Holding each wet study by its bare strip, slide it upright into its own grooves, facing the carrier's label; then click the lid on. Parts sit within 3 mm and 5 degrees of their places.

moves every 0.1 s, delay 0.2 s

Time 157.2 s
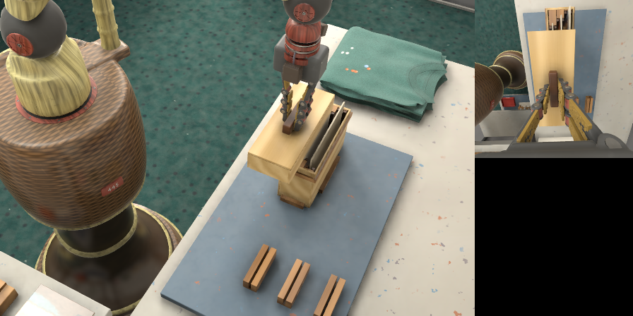C550 R531710456499600499589501454017e447581474

R525520526
R512535513
R503535503
R499525500
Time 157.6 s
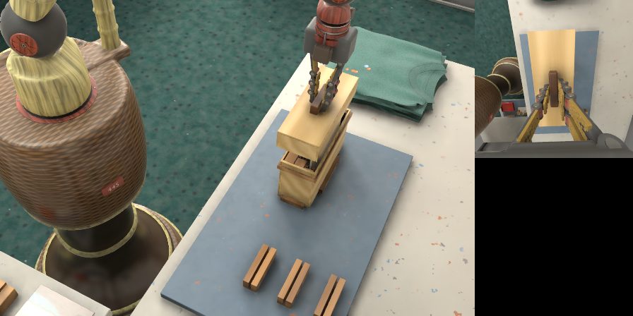C550 R544716469499600499589501454017e458588477

R498511500
R497503500500500500500
hold
hold
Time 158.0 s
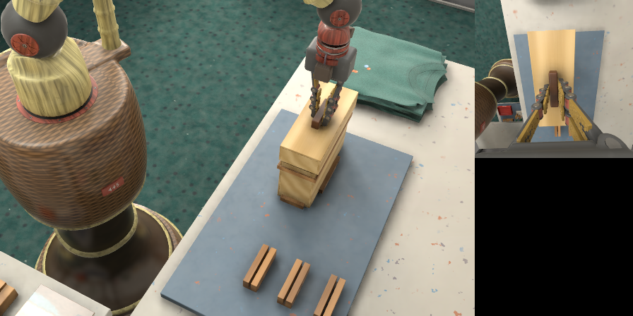C550 R545725469500600500589500454017e461591477

R499500500
R498502500
R497504501
R497505501
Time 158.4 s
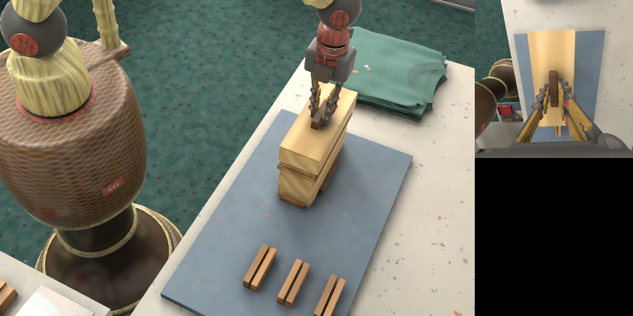C550 R545726469499600500589501454017e462591477

R498505500
R499505500
R499507500
R498509500
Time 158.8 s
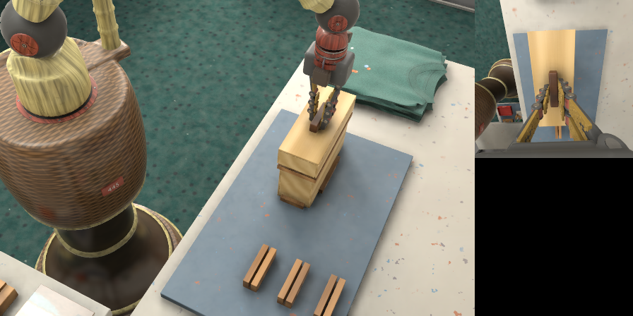C550 R544729469499600500589501454017e463592477

R498511500
R498515500
R499517500
R499519500
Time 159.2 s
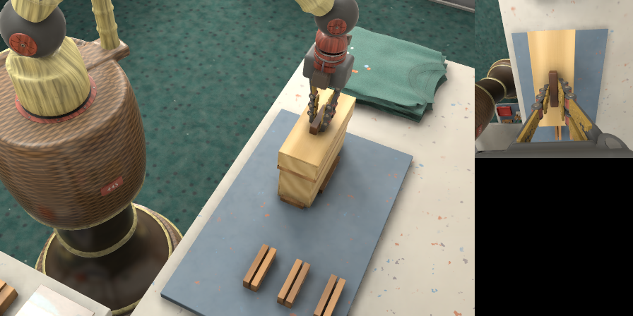C550 R544730469499600500589500454017e465593477

R499519500500500501500
R499517500
R498512500
R498506500
